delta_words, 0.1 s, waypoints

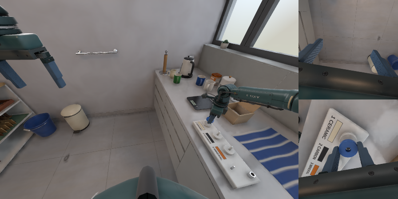R 379 475 410, 0 100 0, 57 0 82, 40. L -321 143 260, 0 100 0, -100 0 -1, 110. Base. Camera 563, 0 62 79, 100 0 0

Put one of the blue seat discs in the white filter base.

R down 8 cw 1 close 9 L right 1 down 1 B500500500
